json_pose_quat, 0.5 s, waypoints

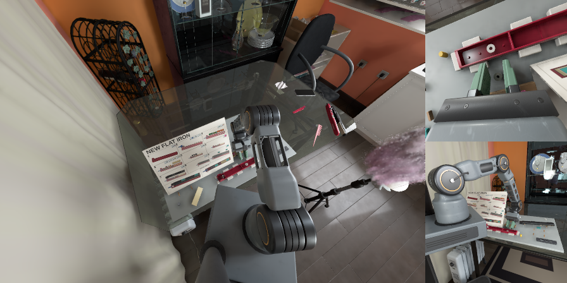R 424 81 35, -58 -34 -74, -51 86 0, 26. Base. Head 12 58. Camera 7 181 828, 52 11 -85, 21 -98 0
{"arm": {"position": [0.424, 0.081, 0.035], "rotation": [0.347, 0.246, -0.900, 0.096], "gripper": 0.026}, "base": [0.000, 0.000, 0.000], "head": [0.208, 1.013]}

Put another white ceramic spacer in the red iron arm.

{"arm": {"gripper": 0.020}, "base": [0.000, 0.000, -0.001]}
